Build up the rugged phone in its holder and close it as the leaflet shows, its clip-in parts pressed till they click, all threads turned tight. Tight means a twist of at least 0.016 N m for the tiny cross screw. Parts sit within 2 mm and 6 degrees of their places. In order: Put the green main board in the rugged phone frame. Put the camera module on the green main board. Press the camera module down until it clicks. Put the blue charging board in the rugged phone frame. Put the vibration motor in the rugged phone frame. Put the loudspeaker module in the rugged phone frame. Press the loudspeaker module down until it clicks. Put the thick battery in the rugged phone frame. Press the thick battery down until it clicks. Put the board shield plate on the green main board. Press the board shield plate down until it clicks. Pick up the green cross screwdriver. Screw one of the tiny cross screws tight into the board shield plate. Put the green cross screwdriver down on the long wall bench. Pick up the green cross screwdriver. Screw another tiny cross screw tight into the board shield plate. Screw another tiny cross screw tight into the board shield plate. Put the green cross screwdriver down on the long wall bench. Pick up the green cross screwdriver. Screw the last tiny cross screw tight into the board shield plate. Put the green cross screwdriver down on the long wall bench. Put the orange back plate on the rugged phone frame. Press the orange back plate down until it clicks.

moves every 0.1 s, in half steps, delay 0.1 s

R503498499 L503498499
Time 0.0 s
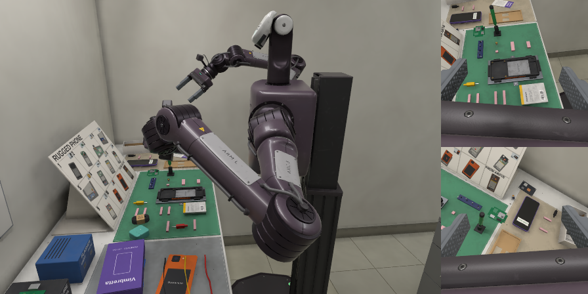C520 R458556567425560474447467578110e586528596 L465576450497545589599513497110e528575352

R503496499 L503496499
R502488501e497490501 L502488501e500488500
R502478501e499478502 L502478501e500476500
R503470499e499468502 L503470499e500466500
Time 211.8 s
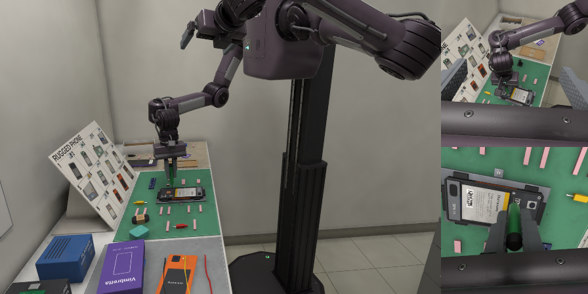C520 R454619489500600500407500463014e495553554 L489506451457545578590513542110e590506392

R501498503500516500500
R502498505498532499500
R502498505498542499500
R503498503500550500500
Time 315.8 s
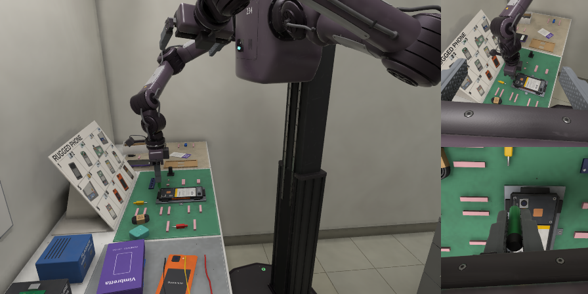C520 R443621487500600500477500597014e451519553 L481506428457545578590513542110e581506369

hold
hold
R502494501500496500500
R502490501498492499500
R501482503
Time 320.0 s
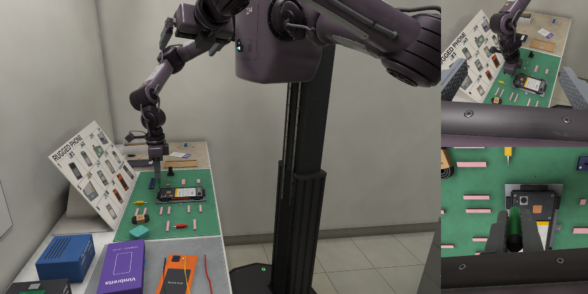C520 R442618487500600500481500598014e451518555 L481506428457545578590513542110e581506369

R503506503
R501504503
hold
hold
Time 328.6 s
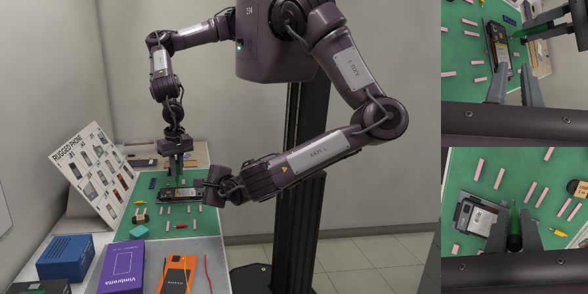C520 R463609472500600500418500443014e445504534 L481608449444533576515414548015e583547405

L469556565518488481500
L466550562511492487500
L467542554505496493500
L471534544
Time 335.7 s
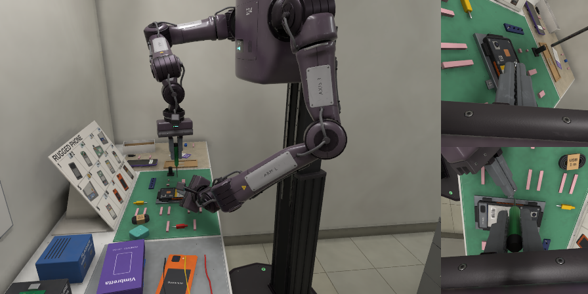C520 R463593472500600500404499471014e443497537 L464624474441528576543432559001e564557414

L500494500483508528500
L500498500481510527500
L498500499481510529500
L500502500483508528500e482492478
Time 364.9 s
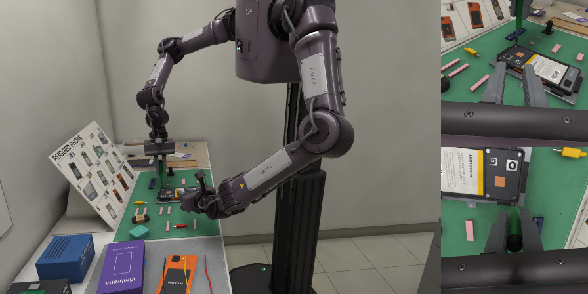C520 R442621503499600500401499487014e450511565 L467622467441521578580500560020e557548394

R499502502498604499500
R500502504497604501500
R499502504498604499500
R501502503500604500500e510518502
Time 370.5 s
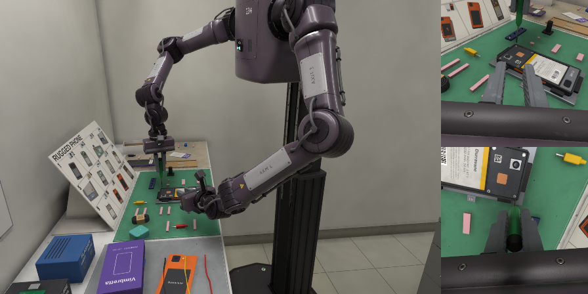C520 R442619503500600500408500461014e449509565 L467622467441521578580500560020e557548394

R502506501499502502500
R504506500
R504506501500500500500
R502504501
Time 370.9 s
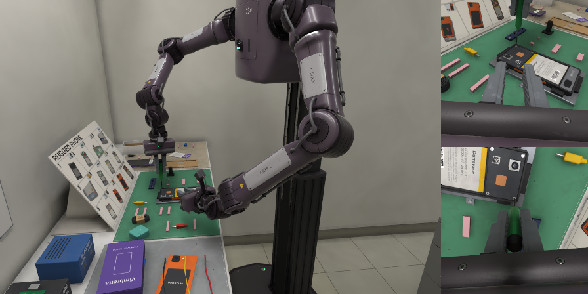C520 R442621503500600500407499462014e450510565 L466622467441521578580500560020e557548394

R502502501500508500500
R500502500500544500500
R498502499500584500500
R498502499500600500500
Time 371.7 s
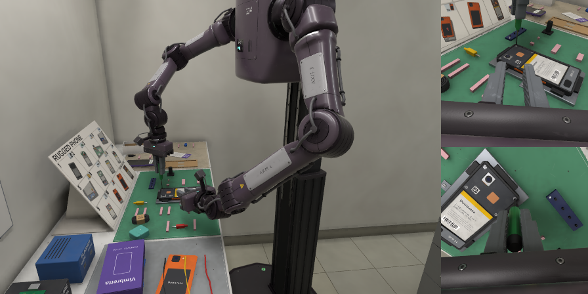C520 R441621503500600500426500567014e454517568 L467622468441521578580500560020e557548394

R501502503499604502500
R501502503499604502500
R500502504498604499500
R500502504498604499500
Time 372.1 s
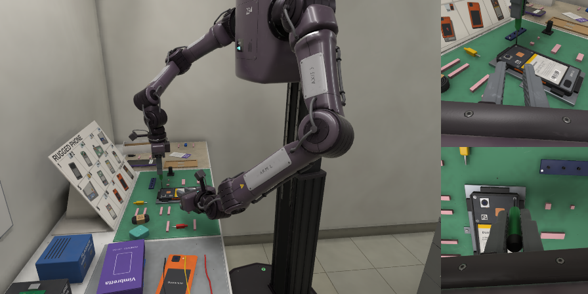C520 R441621504500600500497500600014e457521570 L467622468441521578580500560020e557548394

R500502504498606499500
R503502503499606502500e513516505
R505502504499604502500
R503502503500604500500
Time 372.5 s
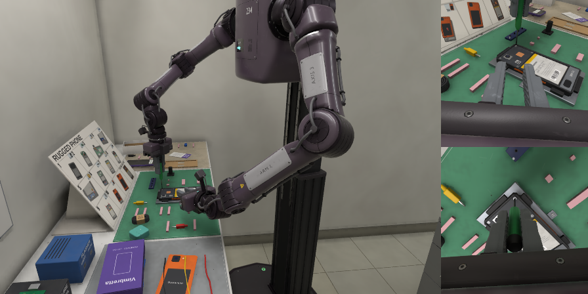C520 R441621505500600500569500572014e460525571 L467622468441521578580500560020e557548394

R503502503498604499500
R506502502499604502500
R506502502499606502500
R504502500500604500500
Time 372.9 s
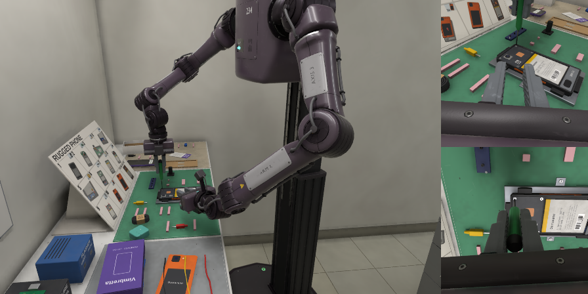C520 R442621505500600500600500500014e464530572 L467622467441521578580500560020e557548394

R504502501498604499500
R504502501497604501500e513516499
R504502500499604502500
R503502499500606500500
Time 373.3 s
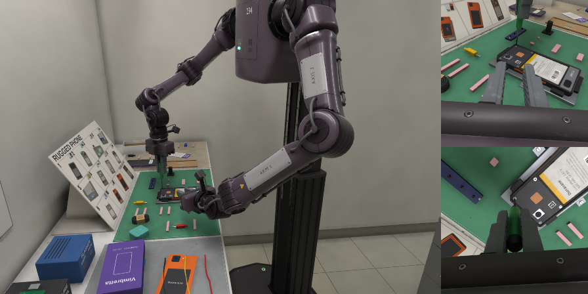C520 R442621505500600500577500436014e467533573 L467622467441521578580500560020e557548394

R503500499500598500500
R501494498500560500500e503504497
R500486500500514500500e487486500
R499486502500460500500e478476502
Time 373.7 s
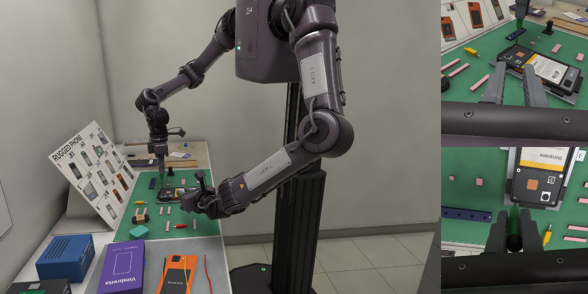C520 R442620504500600500533500405014e468534572 L466622467441521578580500560020e557548394

R500492504500418500500e478478502
R499496502500402500500e482480502
R499498502500400500500
R497498503500400500500
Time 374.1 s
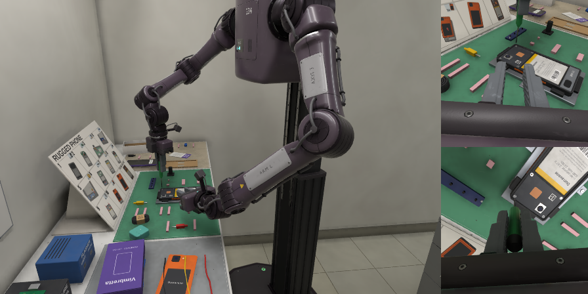C520 R442619505500600500580500440014e465531573 L466622467441521578580500560020e557548394

R497498501500400500500
R499496502499400502500
R499496502499400502500
R499496497500400500500
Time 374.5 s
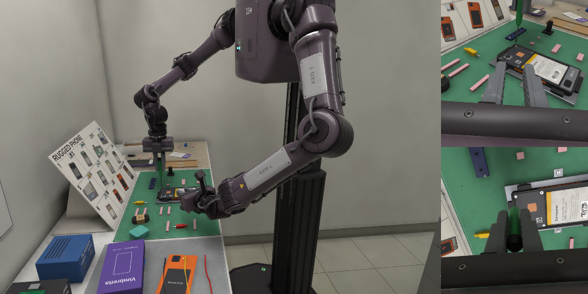C520 R441619505500600500599500514014e462527573 L466622467441521578580500560020e557548394

R500496496502400501500
R500498496502398501500e480478490
R499498497500398500500
R499496497500400500500
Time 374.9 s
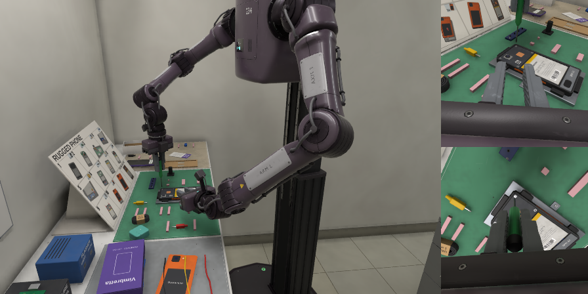C520 R440619504500600500553500585014e458522571 L466622467441521578580500560020e557548394

R501496496500400500500
R504496495500400500500
R503496497500400500500
R503498497500398500500
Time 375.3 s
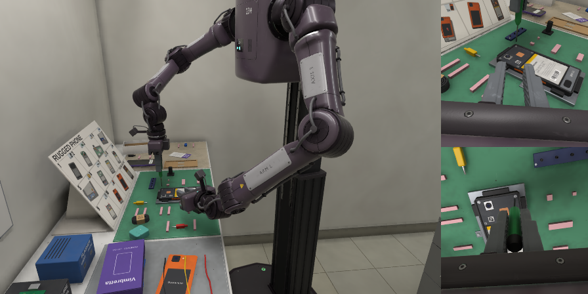C520 R440618504500600500478499598014e455518569 L466622468441521578580500560020e557548394

R505498498500398500500
R504496500500400500500
R504496500500400500500
R504498500500400500500
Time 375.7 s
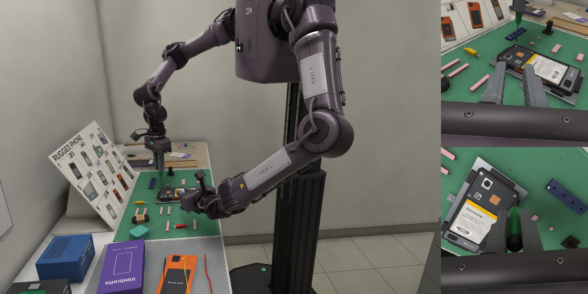C520 R441618503500600500416500554014e452514568 L466622467441521578580500560020e557548394

R506498500500400500500
R506496500500400500500
R506496500500402500500
R504502501500426500500
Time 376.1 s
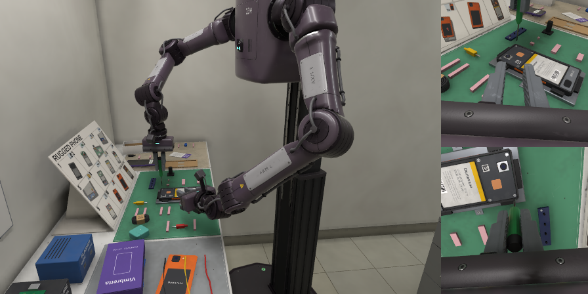C520 R442618503500600500402500480014e450510566 L466622467441521578580500560020e557548394

R504506501500454500500
R502504501500478500500
hold
R501498503
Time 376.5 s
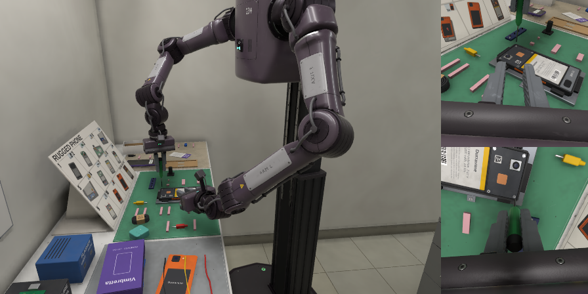C520 R442619503500600500409500459014e450509565 L466622467441521578580500560020e557548394

hold
R502498501500498500500
R504502501500492500500
R504506501500486500500
R502508501500490500500
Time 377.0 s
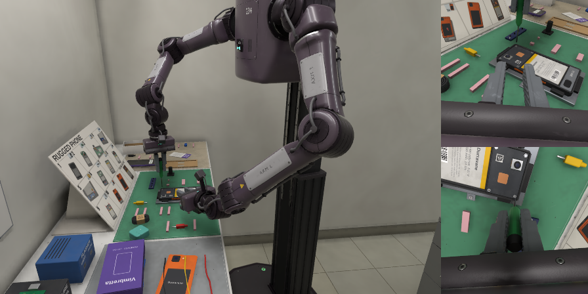C520 R442619503500600500411500454014e450509565 L467622467441521578580500560020e557548394

R502506501500496500500
R504506501
R502506501
R502504501
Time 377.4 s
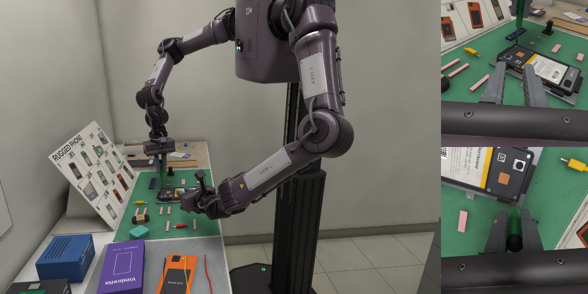C520 R442621503500600500412500452014e450510565 L466622467441521578580500560020e557548394

R502502501500508500500
R502502501500546500500
R500502500500586500500
R498502499500602500500
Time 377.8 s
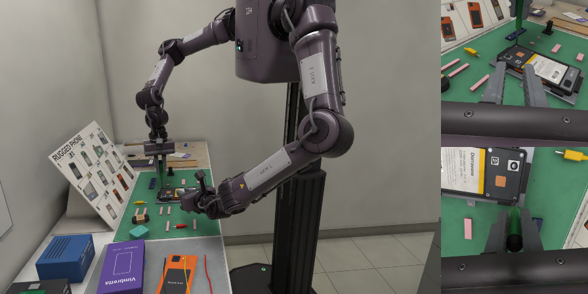C520 R442621503500600500401500485014e451512565 L467622467441521578580500560020e557548394

R497502501498606499500
R497502503498606499500
R497502501500606500500
R500502504499606502500
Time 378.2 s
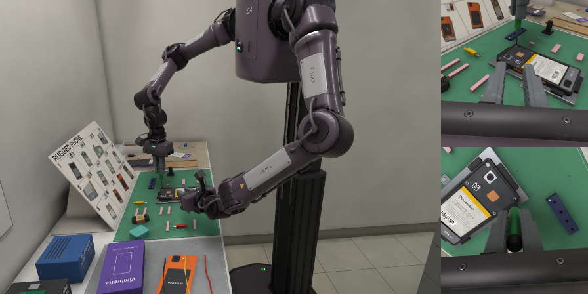C520 R441621503501600500415501553014e453516567 L467622468441521578580500560020e557548394

R500502504499608502500
R500502504500608500500
R500502504500606500500
R500502504500606500500
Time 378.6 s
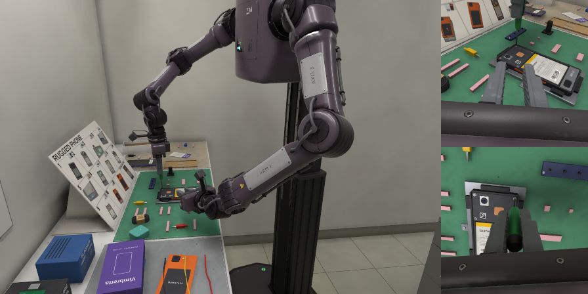C520 R441621504500600500490500600014e457522570 L467622468441521578580500560020e557548394

R500502504500606500500e511516504
R502502505500608500500
R505502504499608502500
R505502504499606502500
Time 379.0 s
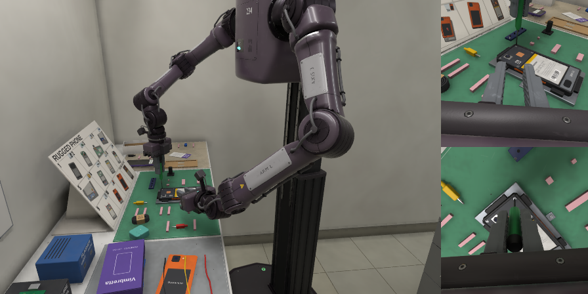C520 R441621505500600500558500581014e460525571 L467622468441521578580500560020e557548394

R502502505498606499500
R505502504498608499500
R506502502500608500500
R506502502500606500500
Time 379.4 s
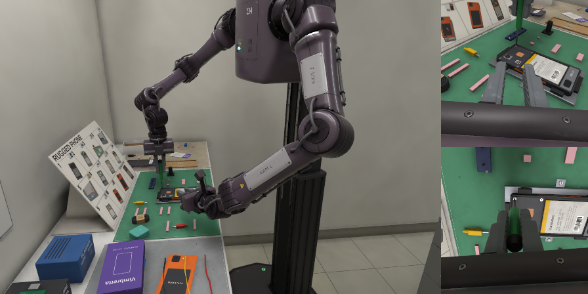C520 R442621505500600500600500503014e465531573 L467622467441521578580500560020e557548394

R504502501500606500500
R504502500500606500500e512516496
R504502500500606500500
R504502500500608500500
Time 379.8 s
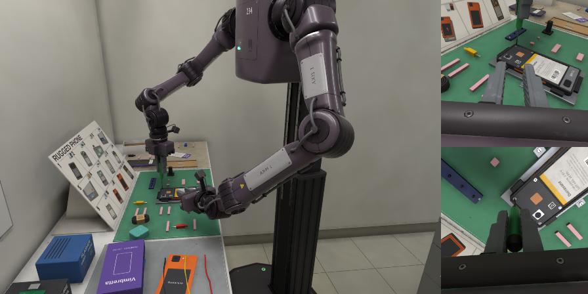C520 R442621505500600500571500430014e468534572 L467622467441521578580500560020e557548394

R503500499500600500500
R502492501500562500500e504504495
R500486500500518500500e490490498
R500488500500486500500e483482500
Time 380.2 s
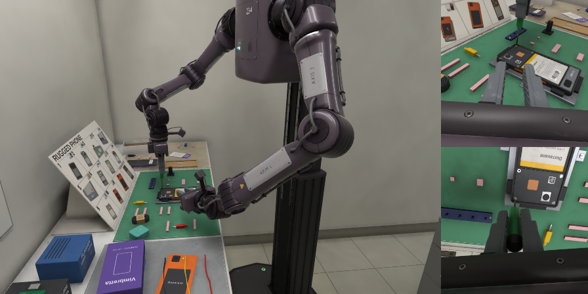C520 R442620505500600500531500405014e470536572 L466622467441521578580500560020e557548394

R502494501500468500500e485486501
R503496503499452502500
R501498503500444500500
R499498502500450500500
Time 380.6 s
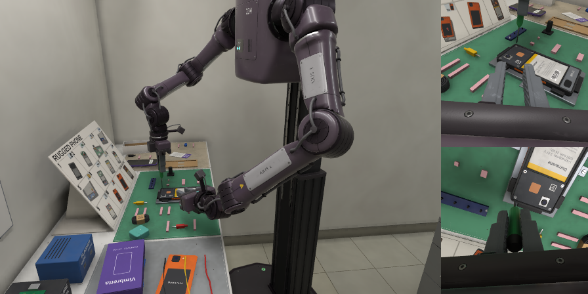C520 R442619505500600500561500421014e467533573 L466622468441521578580500560020e557548394

R500498500500456500500
R500496500500450500500
R500498500502444501500
R501498503499450502500
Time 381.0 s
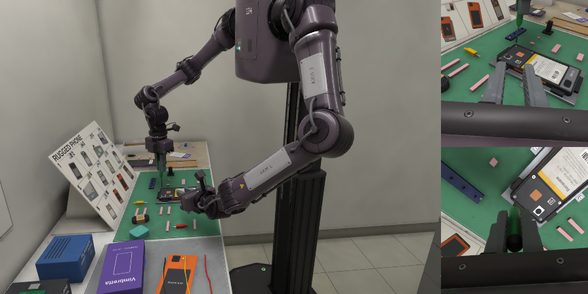C520 R442619505500600500587500450014e465531573 L466622467441521578580500560020e557548394

R501498503499456502500
R499498502500452500500
R500498500500444500500
R498498499500450500500
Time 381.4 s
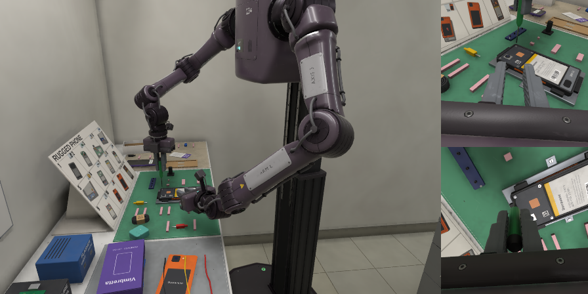C520 R442619505500600500598500481014e464530573 L467622468441521578580500560020e557548394

R500498500500456500500
R500496500500450500500
R500498500500444500500
R500498500500450500500e487486495
